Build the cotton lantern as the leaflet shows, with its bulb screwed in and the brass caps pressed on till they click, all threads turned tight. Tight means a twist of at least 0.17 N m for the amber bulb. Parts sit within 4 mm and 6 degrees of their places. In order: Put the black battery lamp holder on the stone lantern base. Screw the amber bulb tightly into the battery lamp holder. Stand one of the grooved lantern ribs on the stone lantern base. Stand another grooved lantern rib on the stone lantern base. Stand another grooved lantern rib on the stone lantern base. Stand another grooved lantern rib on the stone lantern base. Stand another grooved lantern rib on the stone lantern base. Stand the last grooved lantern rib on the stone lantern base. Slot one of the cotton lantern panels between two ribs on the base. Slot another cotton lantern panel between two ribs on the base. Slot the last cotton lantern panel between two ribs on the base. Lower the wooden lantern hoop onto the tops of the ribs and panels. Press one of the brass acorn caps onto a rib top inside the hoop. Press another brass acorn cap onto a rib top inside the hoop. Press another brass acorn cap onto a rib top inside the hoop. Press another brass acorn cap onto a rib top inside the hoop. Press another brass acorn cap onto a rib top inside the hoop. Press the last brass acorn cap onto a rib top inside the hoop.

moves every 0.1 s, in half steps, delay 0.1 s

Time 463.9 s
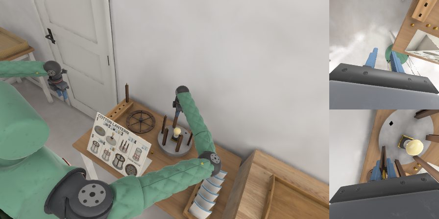C545 R553753485500600500506500400015e575698360 L363724480500600500590500456036e244662437

R500508497
hold
hold
R500498497
R500496497500500500521
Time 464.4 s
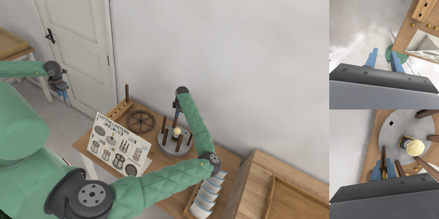C545 R553754485500600500506500400015e575699360 L363724480500600500590500456036e244662437

hold
hold
hold
R500490497
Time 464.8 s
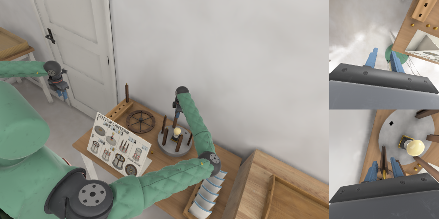C545 R553754485500600500506500400036e575699360 L363724480500600500590500456036e244662437

R500464497
R500430497500498500504
R491404502500492500500e500458521
R480398510500486500500e494454535
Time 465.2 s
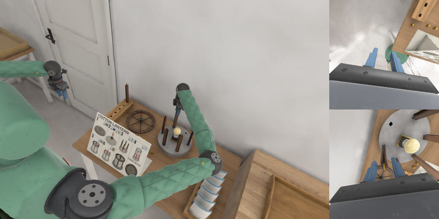C545 R552743485500600500508500400040e576694360 L363724480500600500590500456036e244662437

R453414528500480500500e480464550
R428444543500476500500e463480570
R412470554500474500500e451490581
R406486557500474500500e444496585
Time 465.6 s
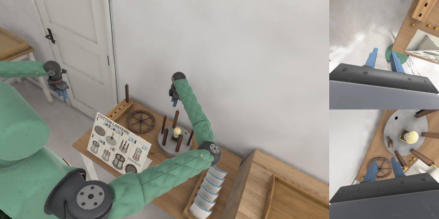C545 R539730494500600500524500403040e571688371 L363724480500600500590500456036e244662437

R405494558500476500500e440498583
R403492560500476500500e434500583
R405492558503476500500e431496585
R403494557503474500500e429498579
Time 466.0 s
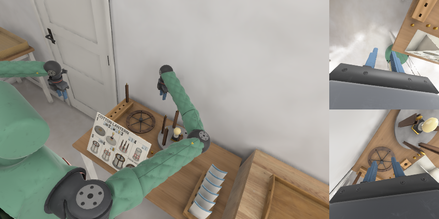C545 R519729506500600500541500409040e560687386 L363724480500600500590500456036e244662437

R402492558500474500500e420496582
R403492557500474500500e416494583
R406492557500476500500e413488580
R406494557503476500500e411490577
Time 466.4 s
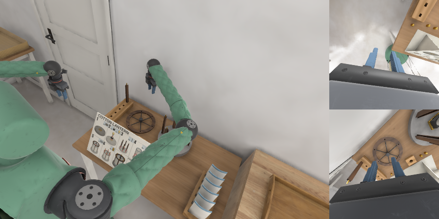C545 R501729517500600500555500417040e549685398 L363724480500600500590500456036e244662437

R406494557503476500500e405490574
R406492557500476500500e397488570
R405492558500474500500e387486574
R402492558501474501500e383486570
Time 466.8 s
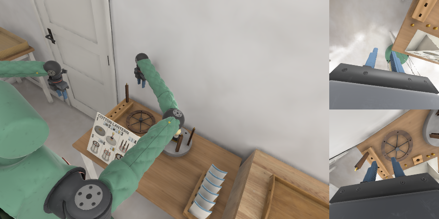C545 R482728530500600499569499427040e533682411 L363724480500600500590500456036e244662437

R403496557503476500500e379486565
R408498556503476500500e370488562
R419514548501478499500e374496551
R438526536501482499500e389502540
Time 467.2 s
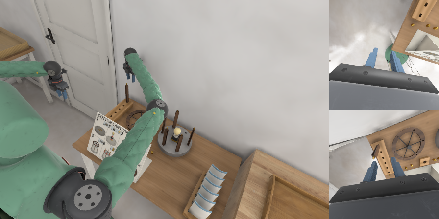C545 R462728542500600500581500441040e512679422 L363724480500600500590500456036e244662437

R466536516500488500500e421510525
R490534504501494501500
R503522497
R502508496
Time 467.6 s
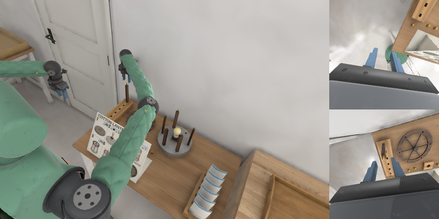C545 R456736546500600500585500447040e500681426 L363724480500600500590500456036e245662438

hold
hold
R496526496500498500500
R496556496
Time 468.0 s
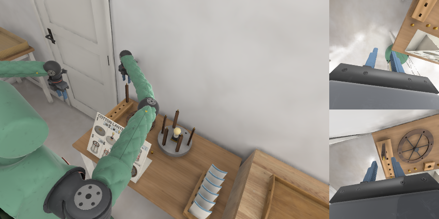C545 R455738546500600500585500447040e500682426 L363724479500600500590500456036e244662438

R499574496
R502568496
R502560496
R500540494
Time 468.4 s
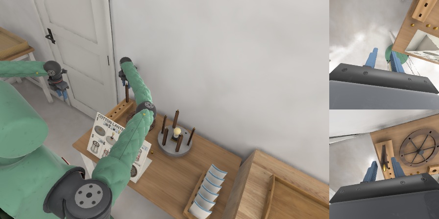C545 R455753546500600500585500448040e497690426 L363724480500600500590500456036e245662438

R499518496
hold
hold
R502496496500500500460
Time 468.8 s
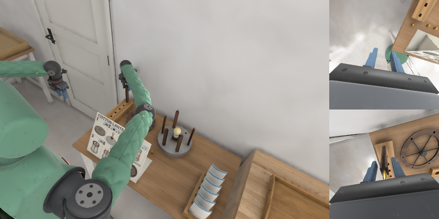C545 R455756546500600500585500448040e497692425 L363724480500600500590500456036e245662438

hold
hold
hold
hold
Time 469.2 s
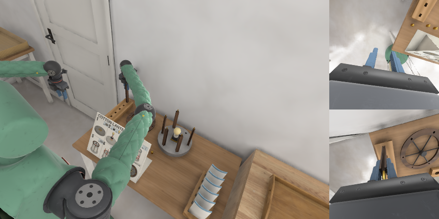C545 R455756546500600500585500448015e496692425 L363724480500600500590500456036e245662438

hold
R502470496e474480513
R502446496
R503428495501498499500
R506430486500494500500
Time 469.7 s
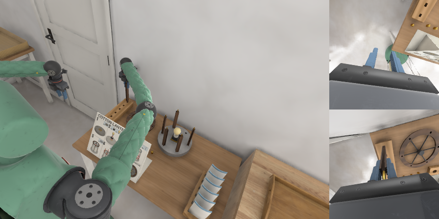C545 R455748546500600500585500448015e499687426 L363724480500600500590500456036e245662438

R529440466500488500500
R554454444500482500500e572492473
R574474424500478500500e594504462
R583486416499476501500e598508453
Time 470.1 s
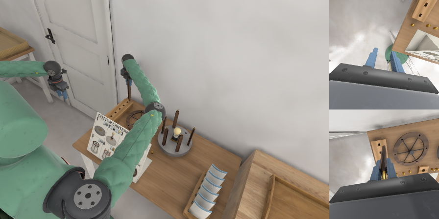C545 R464738537501600501591499458015e516685419 L363724480500600500590500456036e245662438

R584494414499474501500
R583496416499474501500
R583498416499474501500
R586498416499474501500e582508438
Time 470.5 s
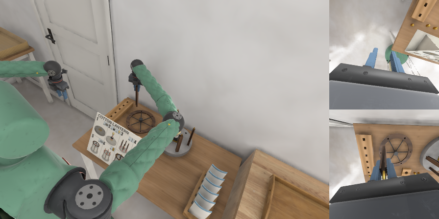C545 R481738520500600501597500475015e539688406 L363724480500600500590500456036e244662437

R588496419500474500500e577502437
R590496420500476500500e573500435
R591496422499476499500
R591496425497476500500
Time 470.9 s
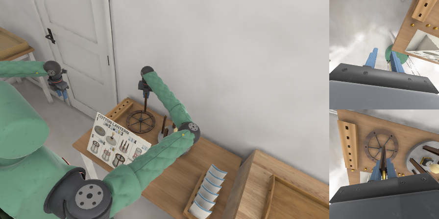C545 R497738506500600501600500490015e553687394 L363724479500600500590500456036e244662437

R594496425499474501500
R593498428500474500500e555498432
R599496431500474500500e552492432
R597494435500476500500e546492435
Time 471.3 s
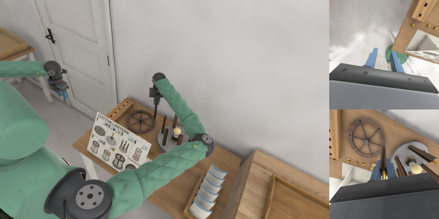C545 R516738492500600501600500509015e567687377 L363724480500600500590500456036e244662437

R598496439500476500500e540496437
R600496441500476500500e538494437
R598496442500476500500
R597496446500476500500
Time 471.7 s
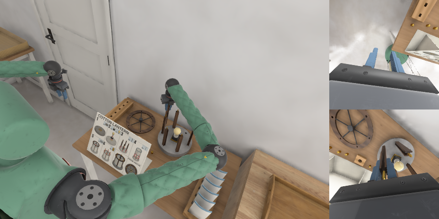C545 R537737480500600500597500526015e578685361 L363724480500600500590500456036e244662437

R596496460499478499500
R599496476499478499500
R607498491500478500500e508490485
R609504496500478500500e505490493
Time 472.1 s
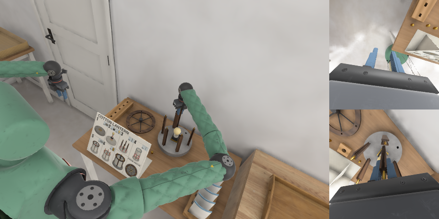C545 R557737473500600500591500542015e584683350 L363724479500600500590500456036e244662437

R596516497500478500500
R577528496501480499500
R547536496501488499500
R517536495501494499500
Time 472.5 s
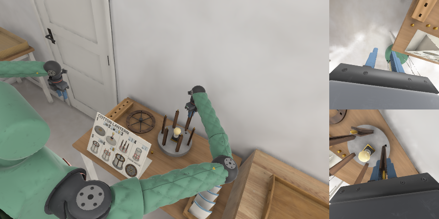C545 R576742473500600500584500555015e585683346 L363724480500600500590500456036e244663437

R502524496
hold
hold
hold
hold
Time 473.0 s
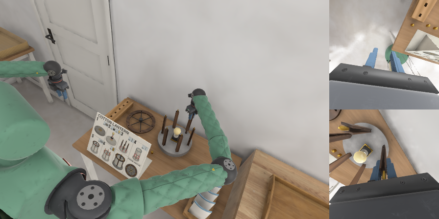C545 R576746473500600500583499556015e585685346 L363724480500600500590500456036e244663437

R500500497
R500504500
R500506500
R499508499
R499508496
